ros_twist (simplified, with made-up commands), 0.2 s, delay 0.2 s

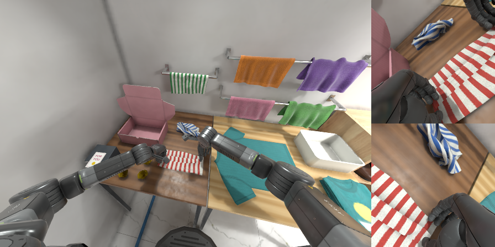R 503 -14 787, -34 -2 -94, 94 4 -34, 29, tips 15 24 125, 21 69 125, 4 69 126, -12 70 122, -28 71 110. L 460 204 786, 1 0 -100, -99 17 -1, 19, tips 15 -30 124, 21 -64 125, 4 -64 125, -13 -64 122, -28 -66 109. Base. Head 8 42. Camera 82 13 1436, 72 10 -68, 14 -99 0

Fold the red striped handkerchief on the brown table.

right_twist: {linear: {x: -0.033, y: 0.000, z: 0.021}, angular: {x: -0.01, y: -0.33, z: 0.00}}
right_gripper: {position: 0.018}
right_thumb: {thumb_x: 0.000, thumb_y: -0.003, thumb_z: 0.000}
right_index: {index_x: 0.000, index_y: 0.000, index_z: 0.000}
right_middle: {middle_x: 0.000, middle_y: 0.000, middle_z: 0.000}
right_ring: {ring_x: 0.000, ring_y: 0.000, ring_z: 0.000}
right_little: {little_x: 0.000, little_y: 0.000, little_z: 0.000}
left_twist: {linear: {x: 0.000, y: -0.002, z: -0.002}, angular: {x: 0.00, y: -0.04, z: 0.00}}
left_gripper: {position: 0.019}
left_thumb: {thumb_x: 0.000, thumb_y: 0.000, thumb_z: 0.000}
left_index: {index_x: 0.000, index_y: 0.000, index_z: 0.000}
left_middle: {middle_x: 0.000, middle_y: 0.000, middle_z: 0.000}
left_ring: {ring_x: 0.000, ring_y: 0.000, ring_z: 0.000}
left_little: {little_x: 0.000, little_y: 0.000, little_z: 0.000}
cmd_vel: {linear: {x: 0.000, y: 0.000}, angular: {z: 0.00}}
head: {pan: 0.00, tilt: 0.00}
